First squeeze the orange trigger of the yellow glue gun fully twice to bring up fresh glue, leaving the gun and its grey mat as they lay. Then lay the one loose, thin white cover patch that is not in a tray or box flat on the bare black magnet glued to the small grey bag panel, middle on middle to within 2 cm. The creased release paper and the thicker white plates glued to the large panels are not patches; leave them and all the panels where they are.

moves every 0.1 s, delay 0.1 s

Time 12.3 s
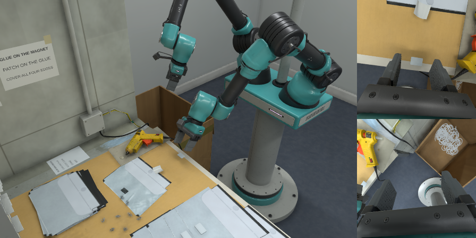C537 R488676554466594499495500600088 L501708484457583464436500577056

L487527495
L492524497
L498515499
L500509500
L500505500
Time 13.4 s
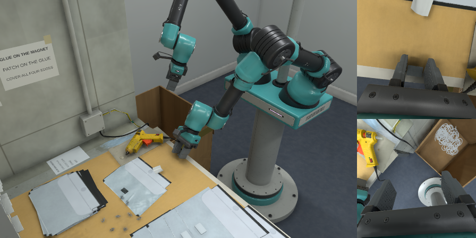C537 R488676554466594499495500600088 L497719482457583464436500577030

L499501499
L497493498
L492484493
L484476485
L476476477499499501500
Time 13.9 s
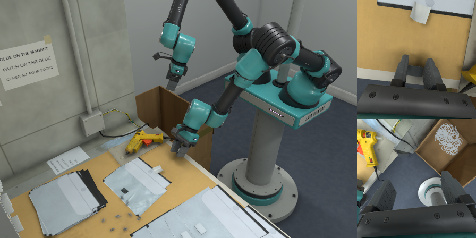C537 R488676554466594499495500600088 L495714480457583464436500577030

L470480472
L466485468499499501500
L465490467498499502500
L465494467498499502500
L465497467499498501500
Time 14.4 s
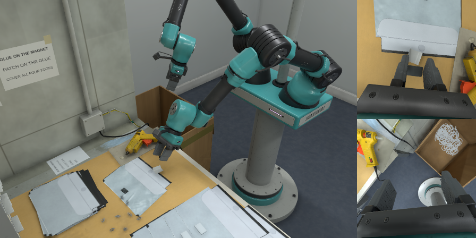C537 R488676554466594499495500600088 L477706464456581462435500576030

L465500467499498501500
L464504466498499502500
L464507466498499502500
L465511467498499501500
L471511473498499501500
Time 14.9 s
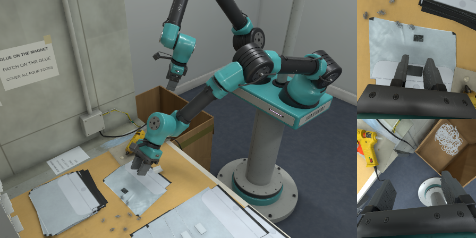C537 R488676554466594499495500600088 L458707446455580460433500574030

L484507486
L495502496
hold
hold
hold
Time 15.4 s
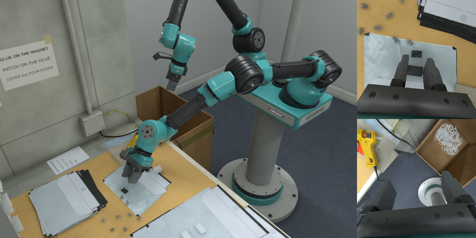C537 R488676554466594499495500600088 L452710441455579458432500574030

L494505494
L487510488500499500500
L484512487
L484510488
L490511492
